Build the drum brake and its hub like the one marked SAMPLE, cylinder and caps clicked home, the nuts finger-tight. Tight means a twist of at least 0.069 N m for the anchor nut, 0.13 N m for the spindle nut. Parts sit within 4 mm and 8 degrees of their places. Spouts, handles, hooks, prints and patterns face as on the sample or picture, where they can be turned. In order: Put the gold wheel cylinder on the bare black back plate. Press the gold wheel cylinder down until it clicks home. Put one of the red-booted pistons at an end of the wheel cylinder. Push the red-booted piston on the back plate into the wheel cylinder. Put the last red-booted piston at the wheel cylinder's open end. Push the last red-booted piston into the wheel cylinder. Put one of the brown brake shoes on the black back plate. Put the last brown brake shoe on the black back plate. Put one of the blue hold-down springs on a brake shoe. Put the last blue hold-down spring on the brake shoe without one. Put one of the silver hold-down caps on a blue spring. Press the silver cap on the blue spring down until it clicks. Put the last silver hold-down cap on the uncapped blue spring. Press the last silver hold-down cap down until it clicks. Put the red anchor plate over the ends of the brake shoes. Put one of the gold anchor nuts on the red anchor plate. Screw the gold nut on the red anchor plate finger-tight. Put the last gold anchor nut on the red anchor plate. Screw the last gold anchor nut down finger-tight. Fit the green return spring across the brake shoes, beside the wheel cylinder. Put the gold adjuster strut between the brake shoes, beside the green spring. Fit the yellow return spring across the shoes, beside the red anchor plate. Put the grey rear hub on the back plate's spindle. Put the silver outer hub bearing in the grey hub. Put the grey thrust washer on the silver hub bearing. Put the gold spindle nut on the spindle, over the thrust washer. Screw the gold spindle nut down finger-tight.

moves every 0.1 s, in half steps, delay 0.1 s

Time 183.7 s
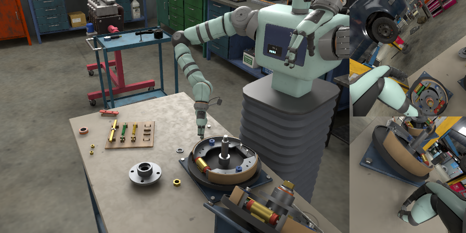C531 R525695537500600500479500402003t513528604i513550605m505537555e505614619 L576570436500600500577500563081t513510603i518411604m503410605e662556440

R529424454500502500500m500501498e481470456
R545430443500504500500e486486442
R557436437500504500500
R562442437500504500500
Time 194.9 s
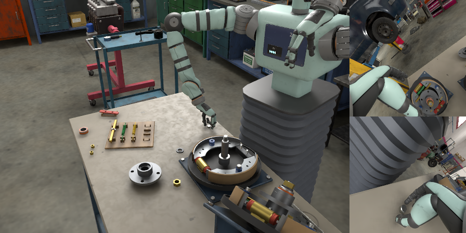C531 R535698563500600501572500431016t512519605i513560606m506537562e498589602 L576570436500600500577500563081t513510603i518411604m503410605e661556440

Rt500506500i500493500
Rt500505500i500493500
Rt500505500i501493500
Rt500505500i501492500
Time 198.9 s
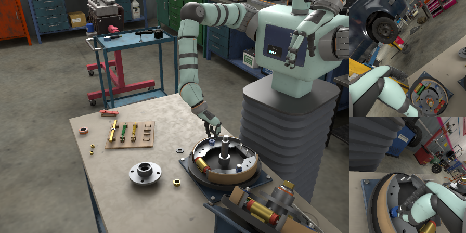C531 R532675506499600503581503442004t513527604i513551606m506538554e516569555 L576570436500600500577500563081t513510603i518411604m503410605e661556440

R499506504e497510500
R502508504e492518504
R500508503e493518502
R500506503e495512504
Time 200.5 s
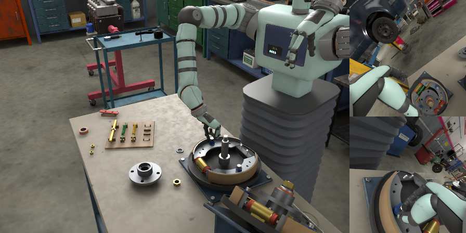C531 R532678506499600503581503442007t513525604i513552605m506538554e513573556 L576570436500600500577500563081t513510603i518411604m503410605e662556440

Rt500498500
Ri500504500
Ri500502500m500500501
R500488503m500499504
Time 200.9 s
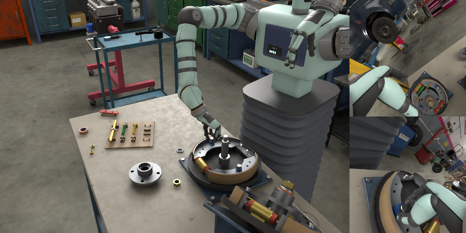C531 R531678506499600503581503442012t513523604i513557605m506538554e513573556 L576570436500600500577500563081t513510603i518411604m503410605e662556440

R498472506i500499500m499500505
R490470510i500499500m499500505
R480486517m500500504
R480498517m500499503
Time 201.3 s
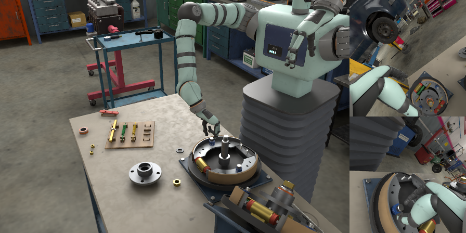C531 R530674507499600503581503442012t513522604i513557605m505537559e513569558 L576570436500600500577500563081t513510603i518411604m503410605e662556440

Rm500500502
Rm500500501
Rm500500501
hold
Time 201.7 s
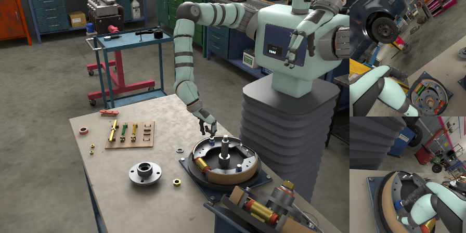C531 R528674509499600503581503442011t513522604i513557605m505537562e512570559 L576570436500600500577500563081t513510603i518411604m503410605e662556440

hold
R504498505
R504502505
R502504504
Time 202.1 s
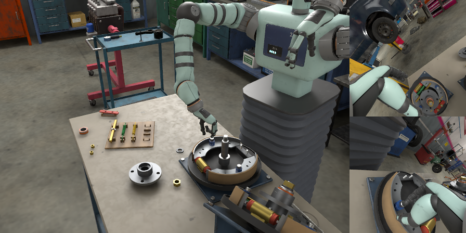C531 R528674509499600503581503442011t513522604i513557605m505536562e512569559 L576570436500600500577500563081t513510603i518411604m503410605e662556440

R502506504
R501510506
R500512507
R500516507i500502500
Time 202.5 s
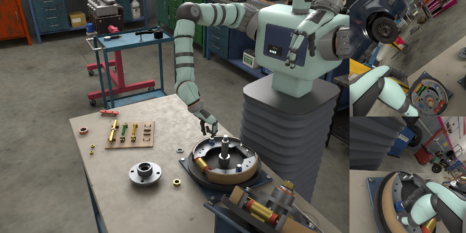C531 R529674509499600503581502442011t513522604i513555605m505536562e512570560 L577570436500600500577500563081t513510603i518411604m503410605e662556440

R500520507i500502501
R497522508i500503501
R497524508i500503502
R497526508i500504502
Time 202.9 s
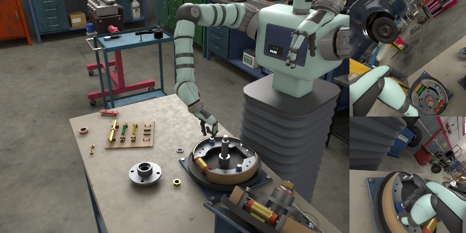C531 R529675509500600502581501442010t513522604i513555604m505537562e511571560 L577570436500600500577500563081t513510603i518411604m503410605e661556440

R497528508
Ri500506503
hold
R496500502500500500500i499508503
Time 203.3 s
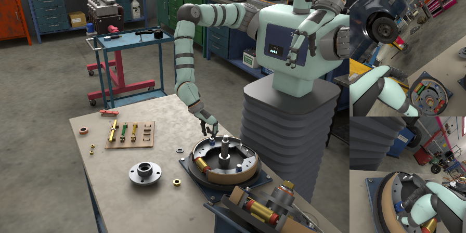C531 R529675508500600502581501442010t513522604i513553604m505537562e511572560 L577570436500600500577500563081t513510603i518411604m503410605e661556440

hold
Ri499507501
hold
hold
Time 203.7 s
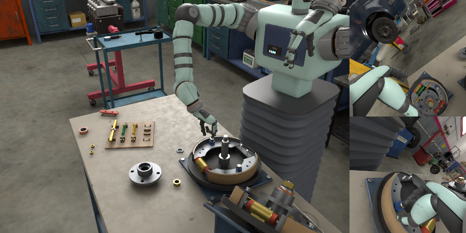C531 R529675508502600502581500442012t513522604i513558606m505537562e511571560 L576570436500600500578500563081t513510603i518411604m503410605e661556440

R502504501
Ri500503500
R502494501t500495500i500510500
R500478503i500511500
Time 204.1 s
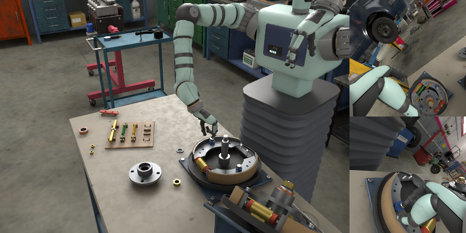C531 R529675508501600502581500442012t513522604i513558606m505537562e511571560 L576570436500600500577500563081t513510603i518411604m503410605e661556440

R500448503i500505500e499466514
R503422502t500498500i500498499
R503408502i500495499
R502402504e512434527
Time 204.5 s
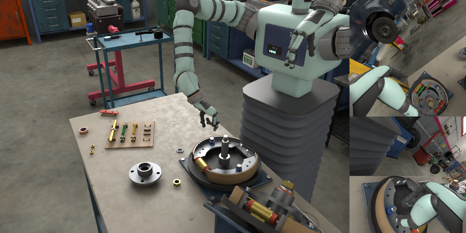C531 R529662508500600502581501442020t513518604i513564605m505537562e512563563 L576570436500600500577500563081t513510603i518411604m503410605e662556440

R500398503e510438537 L500498503
R500398503e511444538
R499402502e511450538
R500410503e509460534
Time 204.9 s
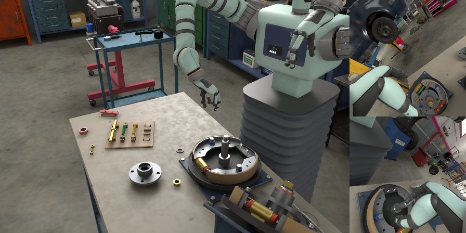C531 R529640508500600502581501441019t513517604i513562605m505537562e515548571 L576570436500600500578500563081t513510603i518411604m503410605e662556440

R500426503e506472529
R500450503e504484518
R502472501
R502488501
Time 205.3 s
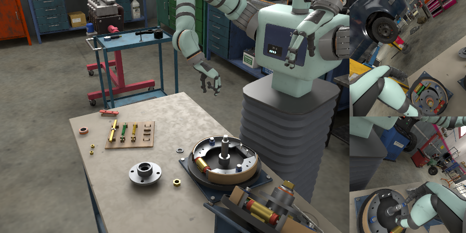C531 R529627508500600502581501442019t513517604i513562605m505537562e516541577 L576570436500600500577500563081t513510603i518411604m503410605e662556440

hold
hold
hold
hold
hold
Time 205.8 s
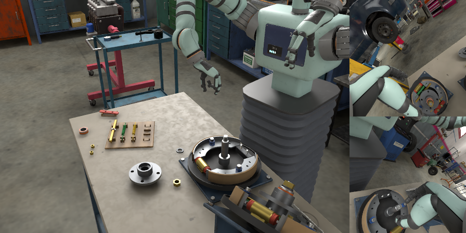C531 R529626508500600502581501442019t513517604i513562605m505537562e517540578 L576570436500600500577500563081t513510603i518411604m503410605e662556440

R498496496497502498500
R490494483488508493500
R480492467477516488500
R460488453468524483500e463548523
R433482445458536479500e458560533
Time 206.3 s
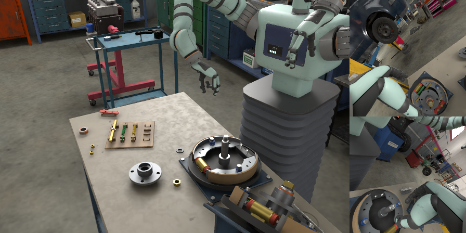C531 R527625503505600493577491437019t513517604i513562605m505537562e513544580 L576570436500600500577500563081t513510603i518411604m503410605e662556440

R398476446452550477500e453574550
R353478463450566480500e453584563
R304486496452580484500e457596578
R257502545460594487500e465600586
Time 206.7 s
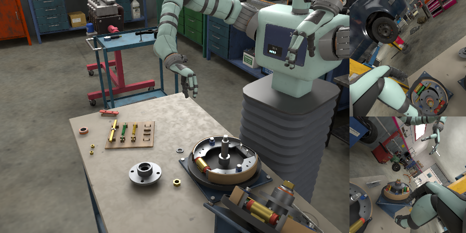C531 R505621491511590458547458422019t513517604i513562605m505537562e504559589 L576570436500600500577500563081t513510603i518411604m503410605e662556440

R220516608468606496500e479598602
R212514662482610517500e493588602
R243496690508602536500e505570591
R301486701533582540500e509550574 Le496502499
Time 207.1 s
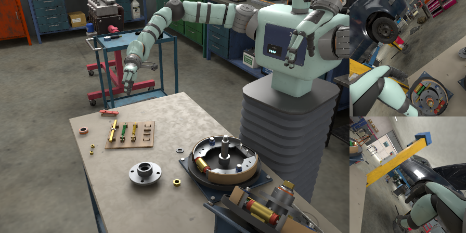C531 R447622509473578443487438422019t513517604i513562605m505537562e499577609 L576570436500600500577500563081t513510603i518411604m503410605e662556440

R355484701548562529500e512536561
R403494697556544512500e517534558
R441496690556526499500e517520550
R473496670550508490500e517512545
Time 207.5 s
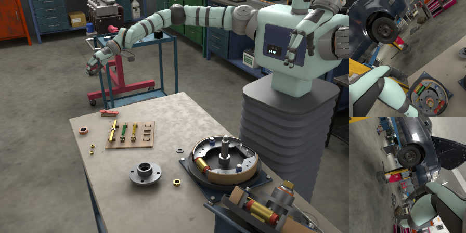C531 R411621554439579490460459418019t513517604i513562605m505537562e502585624 L576570436500600500578500563081t513510603i518411604m503410605e662556440

R496488646541494488500e517504540
R513492620534484488500e518510536
R518480593526480492500e517500530
R520482570519478494500e513500522
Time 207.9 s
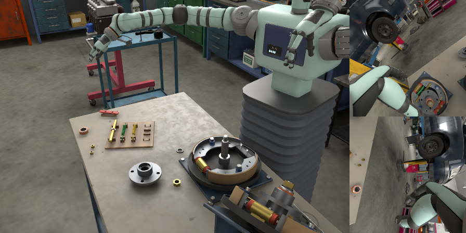C531 R408621584444582513458486410019t513517604i513562605m505537562e506587634 L576570436500600500578500563081t513510603i518411604m503410605e662556440

R518484546512480497500
R512484527507488498500
R507492510503496500500
R503496502
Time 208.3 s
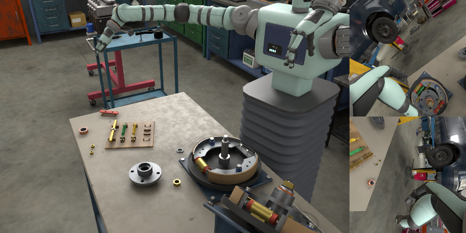C531 R412618598445582515472499404019t513517604i513562605m505537562e508586638 L576570436500600500577500563081t513510603i518411604m503410605e662556440

hold
hold
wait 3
R507494498
hold
